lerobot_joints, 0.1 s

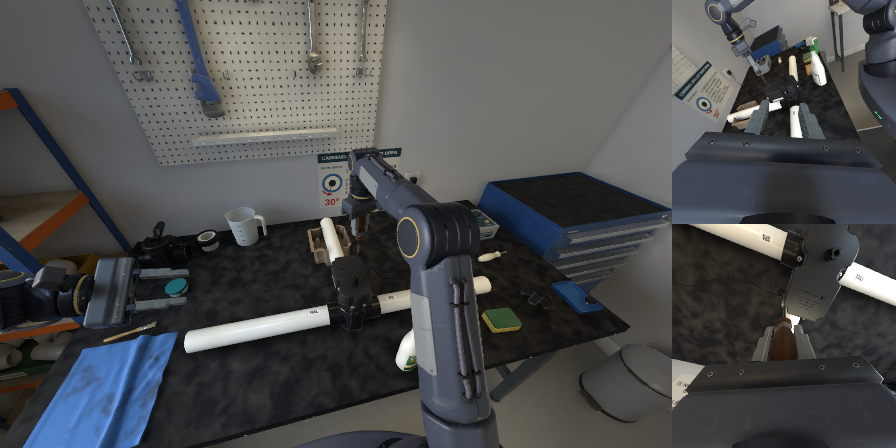R joints -17 43 -22 51 -6 87 -22, 599 -221 288, 2 -1 -100, -38 92 -2, 27. L joints 56 10 35 100 46 87 36, 404 210 374, 14 -94 -30, -88 3 -48, 42. Torso joints 577. Base. Camera 56 -18 745, 78 -18 -60, -23 -97 0
{"right_j1.pos": -16.6, "right_j2.pos": 43.3, "right_j3.pos": -21.5, "right_j4.pos": 51.0, "right_j5.pos": -6.2, "right_j6.pos": 86.8, "right_j7.pos": -21.8, "right_grip.pos": 25, "left_j1.pos": 55.9, "left_j2.pos": 9.8, "left_j3.pos": 35.2, "left_j4.pos": 99.9, "left_j5.pos": 46.0, "left_j6.pos": 86.5, "left_j7.pos": 36.2, "left_grip.pos": 38, "t1.pos": 577.1, "forward.pos": 0.0, "left.pos": 0.0, "turn_left.pos": 0.0}

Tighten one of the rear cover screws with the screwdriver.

{"right_j1.pos": -19.3, "right_j2.pos": 45.3, "right_j3.pos": -29.7, "right_j4.pos": 51.0, "right_j5.pos": 0.3, "right_j6.pos": 87.0, "right_j7.pos": 6.9, "right_grip.pos": 0, "left_j1.pos": 55.8, "left_j2.pos": 9.8, "left_j3.pos": 35.2, "left_j4.pos": 99.8, "left_j5.pos": 46.0, "left_j6.pos": 86.5, "left_j7.pos": 36.4, "left_grip.pos": 38, "t1.pos": 576.5, "forward.pos": 0.0, "left.pos": 0.0, "turn_left.pos": 0.0}
